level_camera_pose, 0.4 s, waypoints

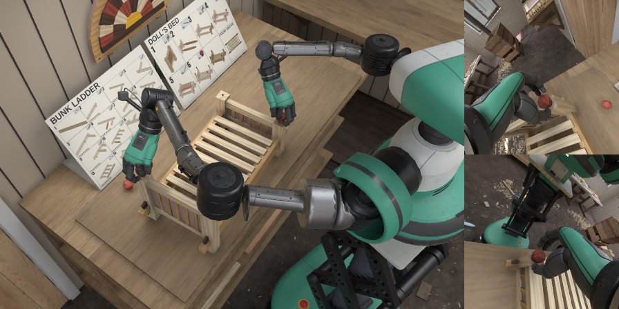R 153 1105 931, 0 100 -1, 49 -1 -87, 39, tips 15 20 125, 24 74 125, 6 74 126, -10 40 66, -21 39 59. L -255 1042 686, 0 100 0, 51 -1 86, 39, tips 15 -20 124, 24 -74 125, 7 -74 125, -10 -40 66, -22 -39 60. Base. Camera 1320, 0 82 58, 100 0 0
R538776483500600499549499413039t500500500i500500500m500500500r500500500l500500500 L436760421500600500551499586039t500500500i500500500m500500500r500500500l500500500 B500500500

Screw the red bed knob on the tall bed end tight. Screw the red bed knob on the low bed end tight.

R538776483500600500549500413026t499503500i500491500m500490500 L436760421500600500551499586029t500499500i500509500m500509500r500499499
